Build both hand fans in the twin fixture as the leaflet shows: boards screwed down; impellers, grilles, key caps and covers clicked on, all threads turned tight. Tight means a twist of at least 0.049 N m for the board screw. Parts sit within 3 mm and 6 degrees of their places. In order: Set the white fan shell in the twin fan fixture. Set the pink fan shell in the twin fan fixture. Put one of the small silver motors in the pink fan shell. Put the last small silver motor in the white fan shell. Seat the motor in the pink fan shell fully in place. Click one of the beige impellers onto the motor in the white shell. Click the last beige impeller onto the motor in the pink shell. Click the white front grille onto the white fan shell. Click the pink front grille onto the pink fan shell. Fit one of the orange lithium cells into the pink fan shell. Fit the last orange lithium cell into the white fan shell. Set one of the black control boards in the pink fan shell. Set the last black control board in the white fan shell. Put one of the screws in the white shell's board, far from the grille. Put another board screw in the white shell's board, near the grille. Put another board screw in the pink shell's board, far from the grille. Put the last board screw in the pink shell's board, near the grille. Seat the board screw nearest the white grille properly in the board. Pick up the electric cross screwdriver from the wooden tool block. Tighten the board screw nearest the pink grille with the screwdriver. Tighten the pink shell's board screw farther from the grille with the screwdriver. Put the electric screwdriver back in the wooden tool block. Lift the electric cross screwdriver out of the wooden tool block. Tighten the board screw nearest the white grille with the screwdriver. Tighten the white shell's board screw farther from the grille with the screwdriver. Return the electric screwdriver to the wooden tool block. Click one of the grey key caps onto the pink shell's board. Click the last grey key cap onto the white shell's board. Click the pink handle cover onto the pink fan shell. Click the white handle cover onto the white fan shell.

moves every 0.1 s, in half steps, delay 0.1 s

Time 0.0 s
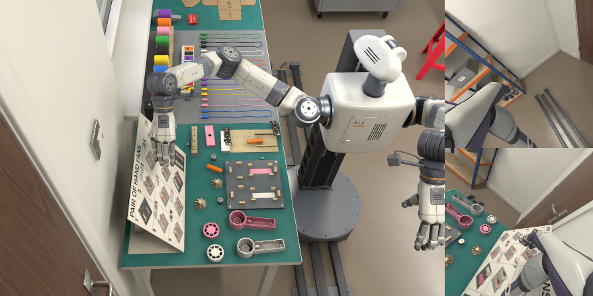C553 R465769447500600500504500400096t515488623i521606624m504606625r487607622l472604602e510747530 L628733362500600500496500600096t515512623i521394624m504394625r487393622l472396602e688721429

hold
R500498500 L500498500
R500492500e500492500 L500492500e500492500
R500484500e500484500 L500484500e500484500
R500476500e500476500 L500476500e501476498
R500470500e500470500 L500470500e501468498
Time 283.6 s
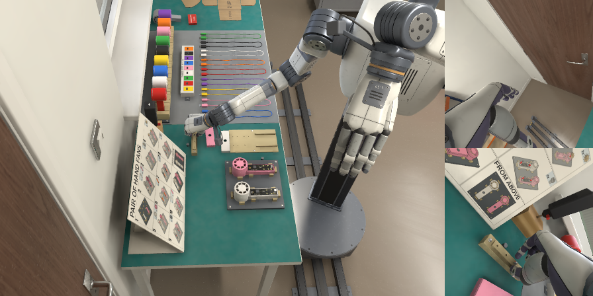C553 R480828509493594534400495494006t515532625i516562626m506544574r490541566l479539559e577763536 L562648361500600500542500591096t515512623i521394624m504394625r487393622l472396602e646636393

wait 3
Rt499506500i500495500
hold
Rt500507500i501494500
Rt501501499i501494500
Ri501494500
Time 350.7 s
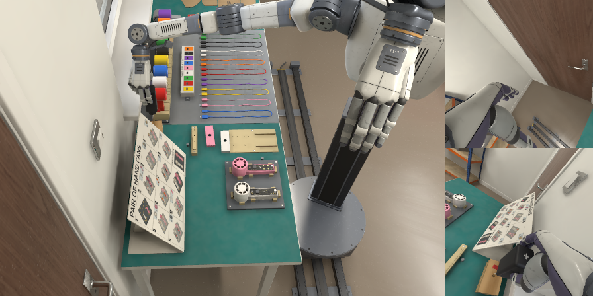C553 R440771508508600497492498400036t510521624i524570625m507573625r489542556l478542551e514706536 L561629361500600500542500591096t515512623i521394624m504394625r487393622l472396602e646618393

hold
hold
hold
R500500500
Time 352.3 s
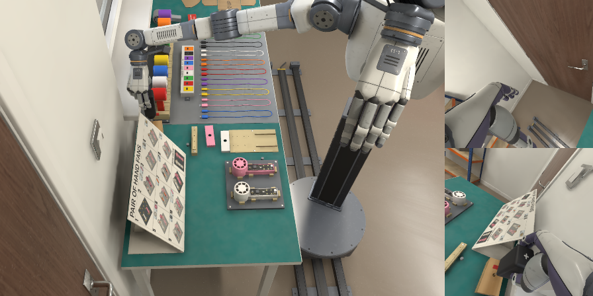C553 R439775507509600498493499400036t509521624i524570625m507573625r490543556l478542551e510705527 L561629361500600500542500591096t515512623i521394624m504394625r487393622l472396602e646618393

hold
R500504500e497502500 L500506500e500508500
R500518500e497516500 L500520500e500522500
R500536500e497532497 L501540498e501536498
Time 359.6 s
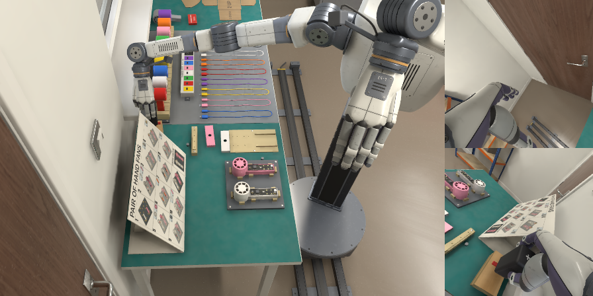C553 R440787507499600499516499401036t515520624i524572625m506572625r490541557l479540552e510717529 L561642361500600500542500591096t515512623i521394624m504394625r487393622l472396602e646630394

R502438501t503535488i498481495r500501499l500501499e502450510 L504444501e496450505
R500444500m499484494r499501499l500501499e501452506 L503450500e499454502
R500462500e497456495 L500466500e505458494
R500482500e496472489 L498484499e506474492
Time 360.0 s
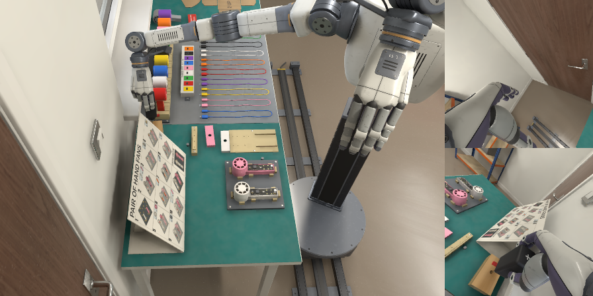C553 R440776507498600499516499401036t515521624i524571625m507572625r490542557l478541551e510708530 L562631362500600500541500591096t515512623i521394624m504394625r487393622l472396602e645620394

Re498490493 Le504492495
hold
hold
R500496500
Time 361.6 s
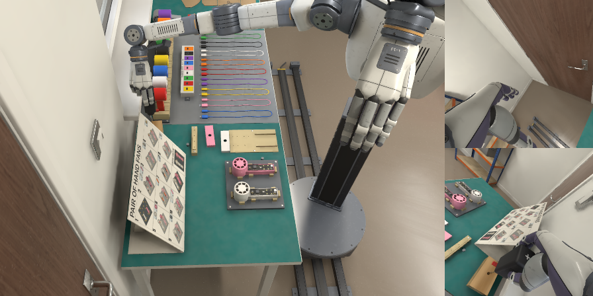C553 R441770506498600499516499401036t515521624i525571626m507572625r490543556l478541551e512704533 L561629361500600500542500591096t515512623i521394624m504394625r487393622l472396602e646617393

R581496448500496500500 L504498501
R593496439e561526558
R596496433498496499500e556522548
R597496432498496499500e549520538
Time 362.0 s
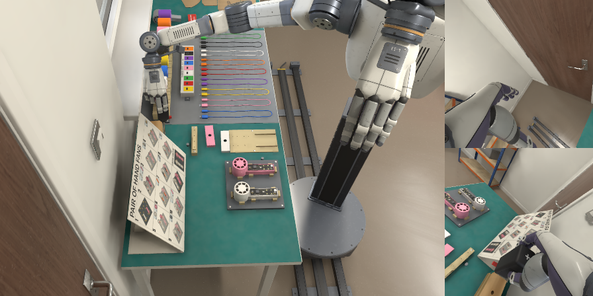C553 R455770496498600500518500402036t515521624i525571626m507572625r490543556l478541551e524710545 L561629362500600500542500591096t515512623i521394624m504394625r487393622l472396602e646617393

R597498432500496497500e547522528
R596496433500496497500e539518522
R597498435498496499500e535516518
R597498435498496499500e531514515
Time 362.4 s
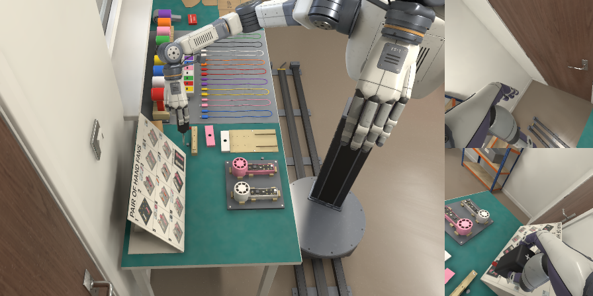C553 R474770483499600500520500402036t515521624i525571626m507572625r490543556l478541551e533714551 L561629361500600500542500591096t515512623i521394624m504394625r487393622l472396602e646617393

R597498435498496499500e525512510
R596498433498496499500e519510505
R596498433498496499500e516512500
R596498433500496497500
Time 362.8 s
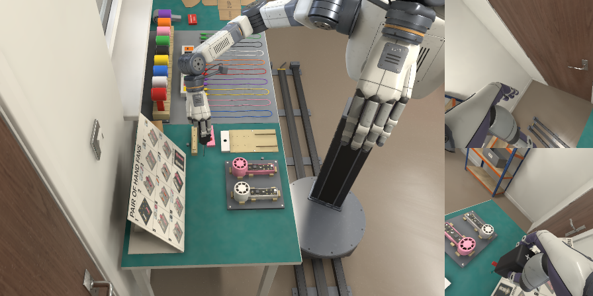C553 R494770470500600500523500403036t515521624i525571626m507572625r490543556l478541551e538716554 L561629362500600500542500591096t515512623i521394624m504394625r487393622l472396602e646617394

R596498433500496497500
R596496433498496499500
R596496436498496499500
R596496436498496499500
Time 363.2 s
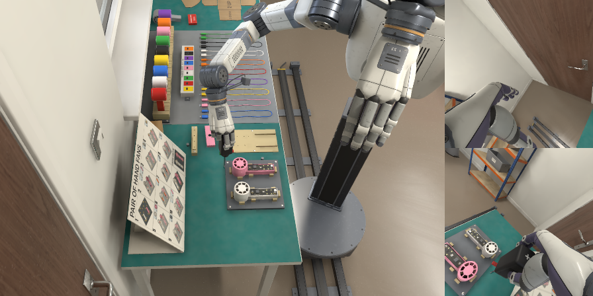C553 R513770457501600500526500403036t515521624i525571626m507572625r490543556l478541551e540719552 L561629361500600500542500591096t515512623i521394624m504394625r487393622l472396602e646617393

R593500437498496499500
R585512440498496499500
R572526450501496498500e513542462
R542538470e517532473
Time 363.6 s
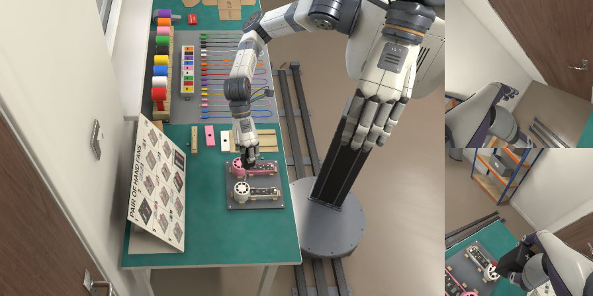C553 R531771444501600499528499404036t515521624i525571626m507572625r490543556l478541551e540725546 L561629361500600500542500591096t515512623i521394624m504394625r487393622l472396602e646617393

R519540490498498499500e516520487
R502528501
Rt505535488
R499498502500500500500
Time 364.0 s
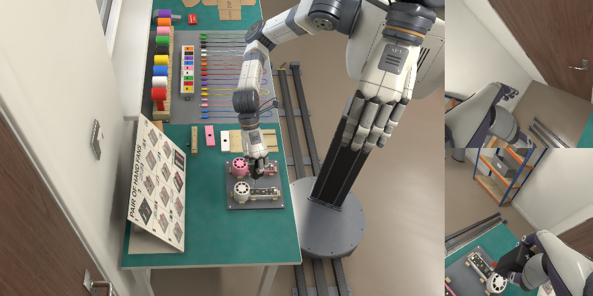C553 R537778440502600499530499405036t515521624i525571626m507572625r490543556l478541551e543729543 L562629361500600500542500591096t515512623i521394624m504394625r487393622l472396602e646617393

hold
hold
R498504499
R497510497
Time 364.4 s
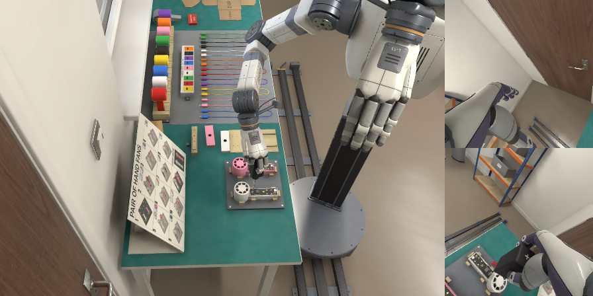C553 R537778441502600499530499404036t516521624i525571626m507572625r490543556l478541551e542729543 L561629361500600500542500591096t515512623i521394624m504394625r487393622l472396602e646617394

R498514499501500498500
R500510500
R500506500
hold
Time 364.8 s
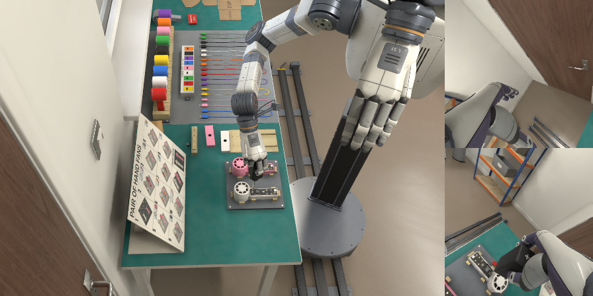C553 R537781440502600500530499405036t516521624i525571626m507572625r490543556l478541551e543730542 L561629361500600500542500591096t515512623i521394624m504394625r487393622l472396602e646617394

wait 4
R500500500
hold
hold
R500502500
R500508500
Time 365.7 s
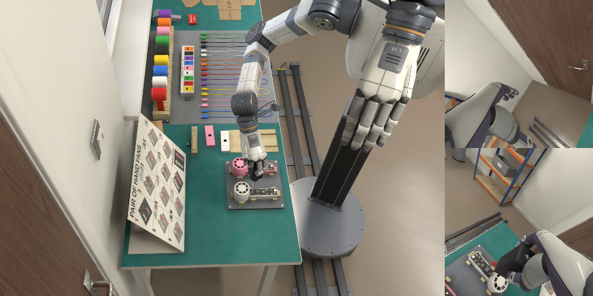C553 R537781440502600500530499405036t516521624i525571626m507572625r490543556l478541551e543730542 L562629361500600500542500591096t515512623i521394624m504394625r487393622l472396602e646617394

R500512500
R502514501
hold
hold
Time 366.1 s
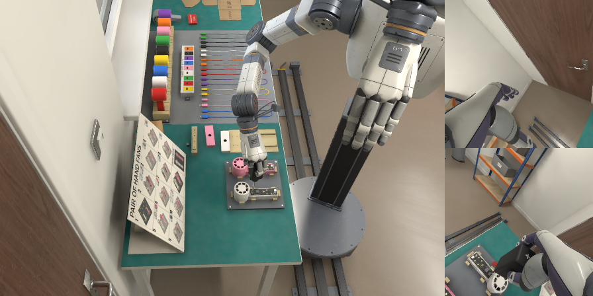C553 R537781440502600499530499405036t516521624i525571626m507572625r490543556l478541551e543730542 L562628362500600500542500591096t515512623i521394624m504394625r487393622l472396602e646617394

R499514502
hold
R499516504
hold
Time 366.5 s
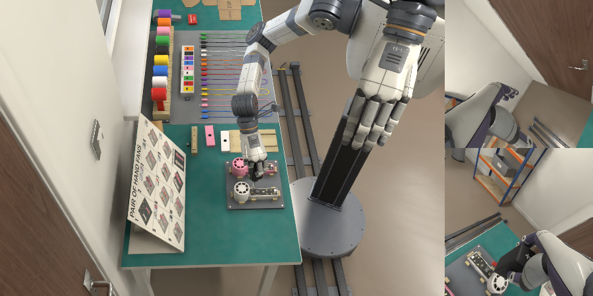C553 R537781440502600500530499405036t516521624i525571626m507572625r490543556l478541551e543730542 L562629362500600500542500591096t515512623i521394624m504394625r487393622l472396602e646617393

R500514503
R499514502
hold
hold
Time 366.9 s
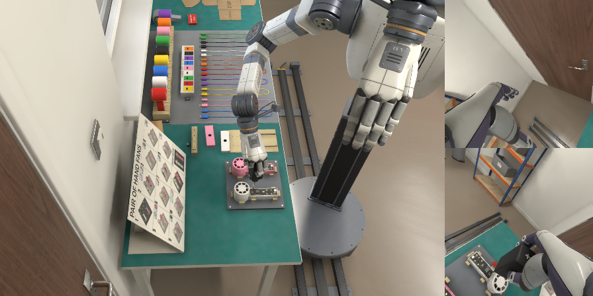C553 R537782440502600500530499405036t516521624i525571626m507572625r490543556l478541551e543730542 L562628362500600500542500591096t515512623i521394624m504394625r487393622l472396602e646617394

R500516503
hold
hold
hold
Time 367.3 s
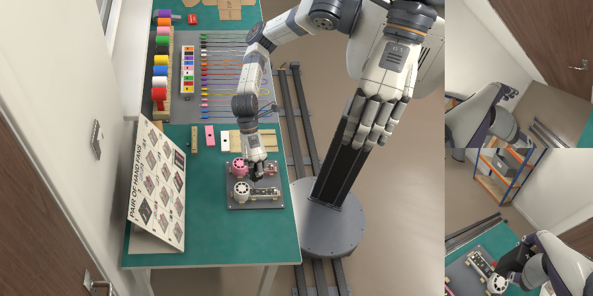C553 R537782440502600499530499405036t516521624i525571626m507572625r490543556l478541551e543730542 L562628362500600500542500591096t515512623i521394624m504394625r487393622l472396602e646617394

Rt503535488i497481494
hold
hold
R500516503
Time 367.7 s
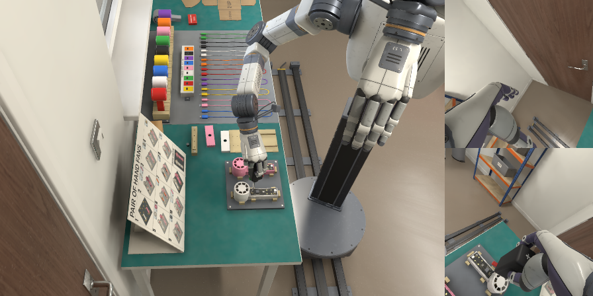C553 R537782440502600500530499405036t516521624i524571625m507572625r490543556l478541551e543730542 L562628362500600500542500591096t515512623i521394624m504394625r487393622l472396602e646617394

hold
hold
hold
hold
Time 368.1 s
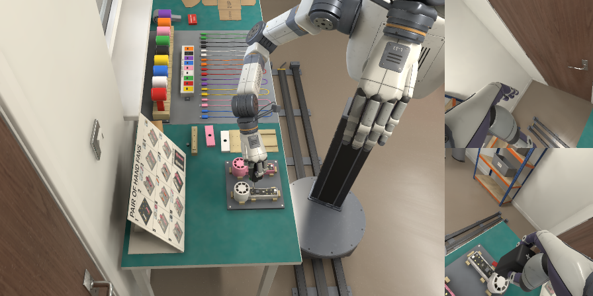C553 R537782440502600500530499405036t515521624i524571625m507572625r490543556l478541551e543730542 L562628362500600500542500591096t515512623i521394624m504394625r487393622l472396602e646617394

hold
R500516503
hold
hold
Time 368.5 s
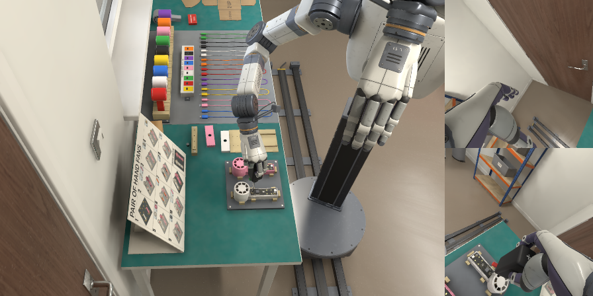C553 R537782440502600500530499405036t512521624i524571625m507572625r490543556l478541551e543730542 L562628362500600500542500591096t515512623i521394624m504394625r487393622l472396602e646617394

hold
R499516502t510535488i497484496
Rt517537488i497488497m497483494
hold
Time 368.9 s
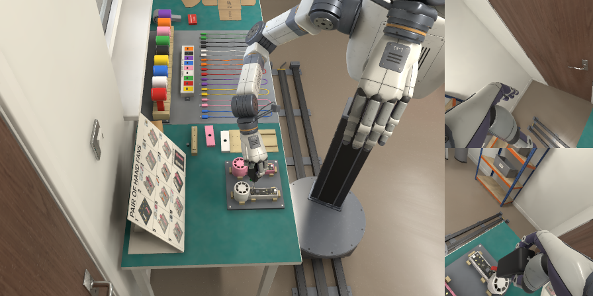C553 R537782440502600500531499405035t506519623i524567624m509572625r490544555l478541551e542730541 L562628362500600500542500591096t515512623i521394624m504394625r487393622l472396602e646617394

Rt519537488
hold
Rt520538487
hold
Rt521538487m497482493
hold
Rt523538486
R497514503500504500500
R497512503500492500500
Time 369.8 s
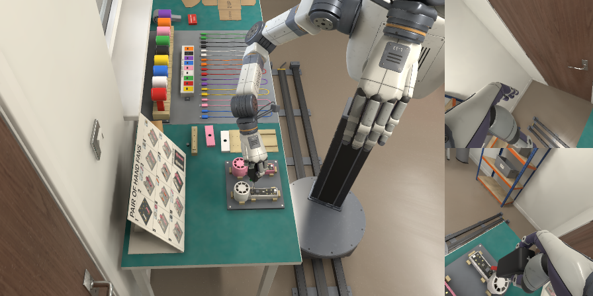C553 R537782440502600500532499405036t507519624i524567625m508572625r490544555l478541551e542730541 L562628362500600500542500591096t515512623i521394624m504394625r487393622l472396602e646617394

R499508502500480500500
R499504502501472498500
R499500502501468498500t520538486i497485495m497481493
R502500501500468500500
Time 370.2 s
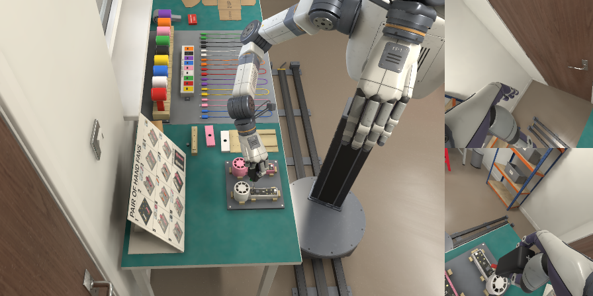C553 R537782440502600500546499411036t512520624i523569625m508573625r490543555l478541551e537728540 L562629362500600500542500591096t515512623i521394624m504394625r487393622l472396602e646617394

R503500500500468500500
R504500501500468500500
R503500503500468500500t514537486m499484494
R503500503500468500500
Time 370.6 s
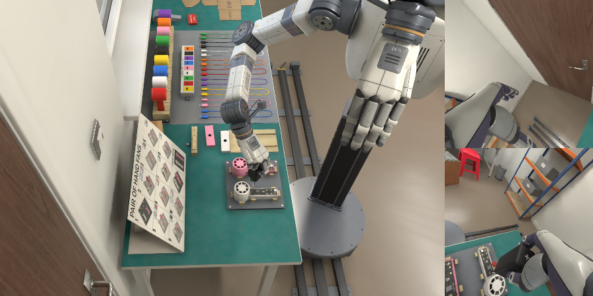C553 R537782440502600501566499425036t518520624i522570625m506571625r490543555l478541551e530725535 L561629361500600500542500591096t515512623i521394624m504394625r487393622l472396602e646617394

R503500500501470498500t509537487
R501500498501480498500
R500500500t504536487i500482495m500487495
Rt502535488i500481495
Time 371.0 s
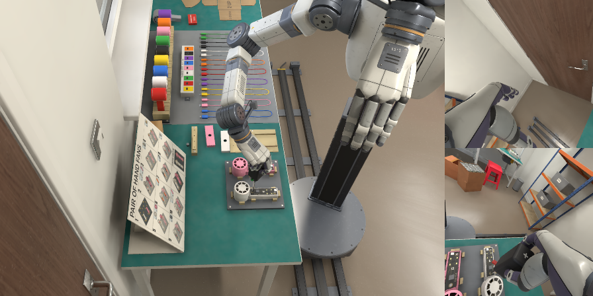C553 R537782440502600501581499441035t524521624i521571625m505570624r490543555l478541551e526724531 L561629361500600500542500591096t515512623i521394624m504394625r487393622l472396602e646617394

hold
hold
R500500500500488500500t501535488m500486495
R500500500500476500500
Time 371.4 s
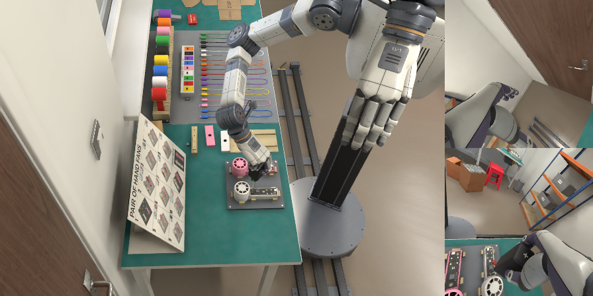C553 R537782441502600501581499441035t522521624i523571625m505570625r490543555l478541551e526724531 L562629362500600500542500591096t515512623i521394624m504394625r487393622l472396602e646617394

R500498500500478500500
R500496500500486500500t500535488
R500494500500492500500
R500492500500494500500t498535488
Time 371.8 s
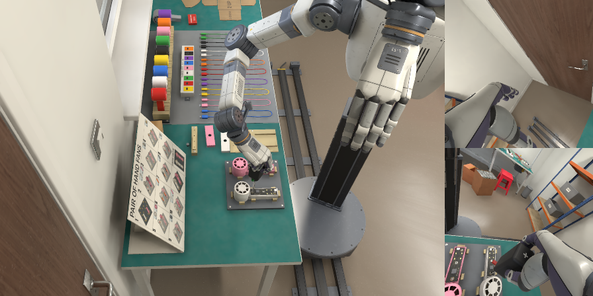C553 R537782440502600502588499453035t522521624i523572625m506570625r490543555l478541551e524724528 L561629361500600500542500591096t515512623i521394624m504394625r487393622l472396602e646617394

R502488501502496501500
R503484500502500501500
R508482499500508500500
R517482498500520500500t499535488
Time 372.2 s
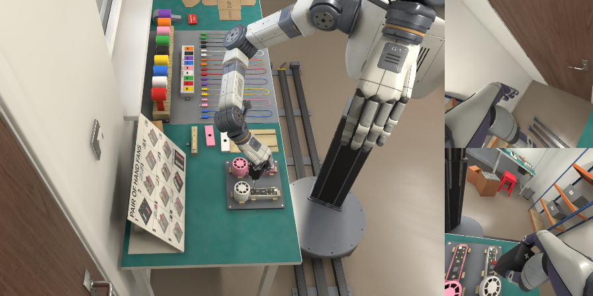C553 R537780441501600502589500455036t520521624i523572625m506571625r490543555l478541551e523723527 L561629361500600500542500591096t515512623i521394624m504394625r487393622l472396602e646617394

R533486498500538500500e529506534
R545490498500554500500t498535488i499482495e546514545
R555496499500562500500e561522552
R558496498499564502500
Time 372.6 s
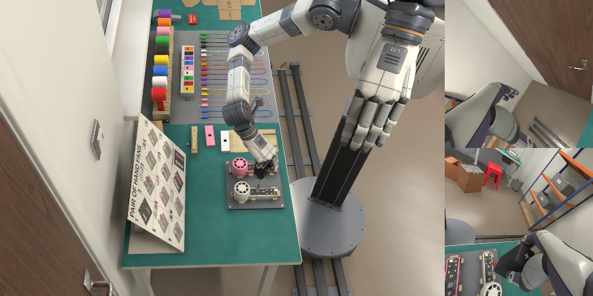C553 R543778440502600502576500435036t518521624i523571625m506571625r490543555l478541551e528724533 L561629361500600500542500591096t515512623i521394624m504394625r487393622l472396602e646617393

R557496497499564502500m499483493
R552498496500560500500
R540502499498548499500
R527504499498532499500
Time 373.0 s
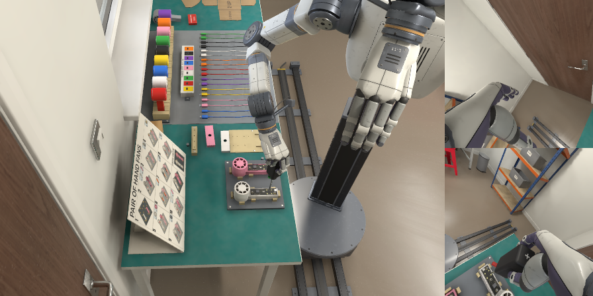C553 R554777440502600501542500409036t515521624i523571625m506572625r490543555l478541551e543730541 L561629361500600500542500591096t515512623i521394624m504394625r487393622l472396602e646617393

R513502500500516500500
hold
R500500500
hold
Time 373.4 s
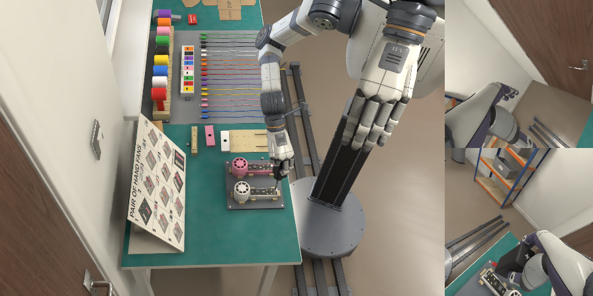C553 R558778440502600500528500404036t515521624i523571625m505572625r490543555l478541551e551733543 L562629361500600500542500591096t515512623i521394624m504394625r487393622l472396602e646617393

hold
R502504501498498499500
R500510503498496499500e505500504
R500512503e506502502
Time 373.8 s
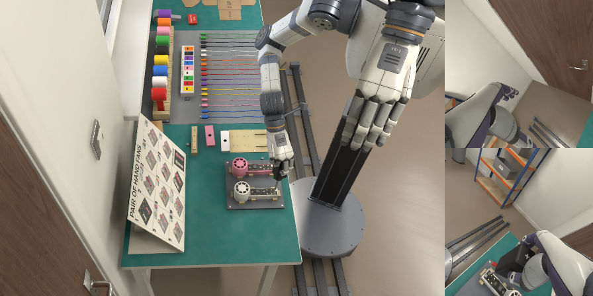C553 R557779439502600500529499404036t515521624i523571625m505572625r490543555l478541551e551733543 L561629361500600500542500591096t515512623i521394624m504394625r487393622l472396602e646617393

R499510502t501534488e504502501
R500506500e502500501
Re502500501
hold
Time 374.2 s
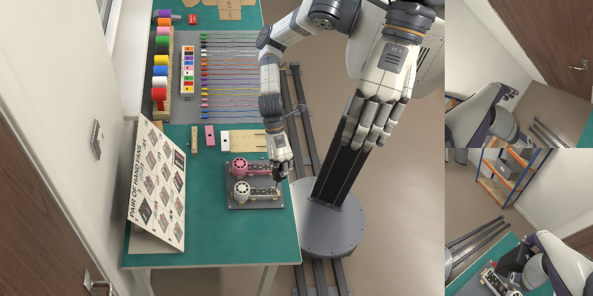C553 R557781440503600499530499405036t515521624i523571625m505572625r490543555l478541551e552734544 L561629361500600500542500591096t515512623i521394624m504394625r487393622l472396602e646617393

R502500501
hold
hold
R500504500
R500510500
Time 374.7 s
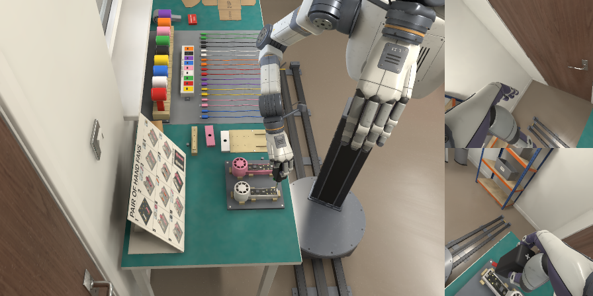C553 R558781440503600499530499405036t514521624i523571625m505572625r490543555l478541551e552734544 L561629361500600500542500591096t515512623i521394624m504394625r487393622l472396602e646617393

R500512500500500500500
R499512502
R499514502
hold
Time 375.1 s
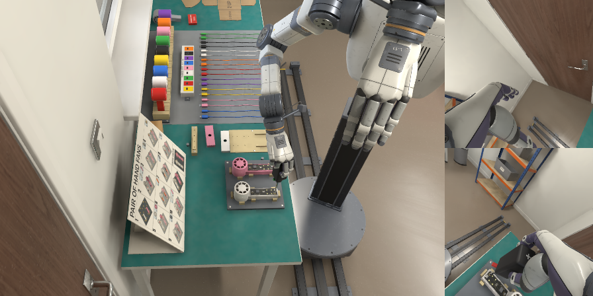C553 R558781440503600499530498405036t513521624i523571625m505572625r490543555l478541551e552734544 L562628362500600500542500591096t515512623i521394624m504394625r487393622l472396602e646617393

R499514502
hold
hold
hold
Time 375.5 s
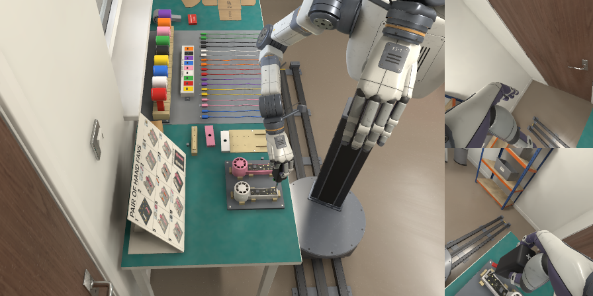C553 R558781439503600499530498405036t513521624i523571625m505572625r490543555l478541551e552734544 L562629362500600500542500591096t515512623i521394624m504394625r487393622l472396602e646617393

R497514503
hold
R499514502
hold
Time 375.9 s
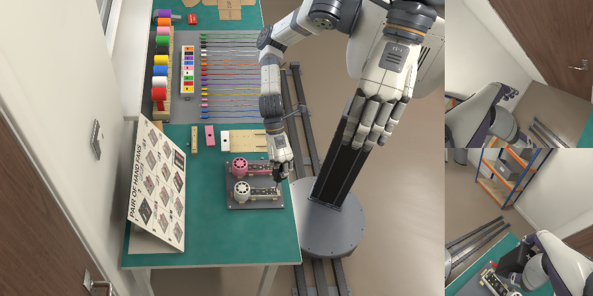C553 R558782439503600499530498405036t513521624i523571625m505572625r490543555l478541551e552734544 L562629362500600500542500591096t515512623i521394624m504394625r487393622l472396602e646617393

R500516503
hold
R497514503t505535489i499483496
hold
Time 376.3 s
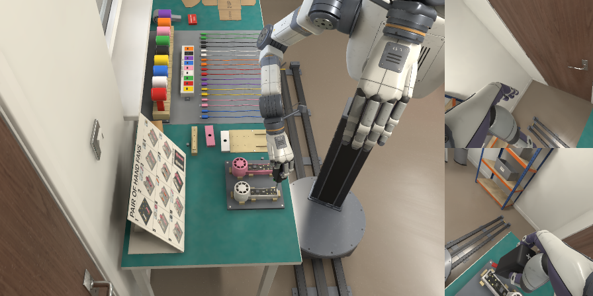C553 R558782439503600499530498405036t513521624i523571625m505572625r490543555l478541551e553734544 L562628362500600500542500591096t515512623i521394624m504394625r487393622l472396602e646617393

hold
hold
R497516503
hold
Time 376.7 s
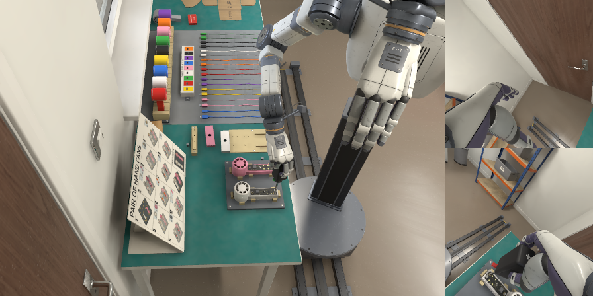C553 R558782439503600499530498405036t514521624i523571625m505572625r490543555l478541551e553734543 L562628362500600500542500591096t515512623i521394624m504394625r487393622l472396602e646617393

hold
R499514502
R499514502
hold
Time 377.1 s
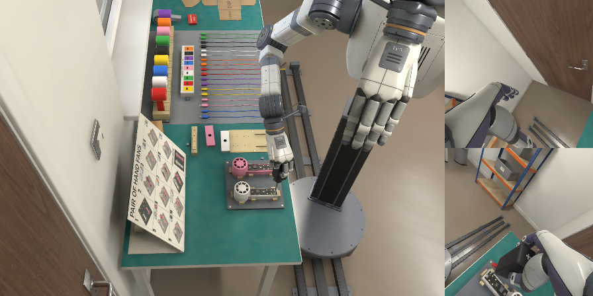C553 R558782439503600499530498405036t514520624i523571625m505572625r490543555l478541551e552734543 L562628362500600500542500591096t515512623i521394624m504394625r487393622l472396602e646617393

hold
R499514504
hold
R497516503
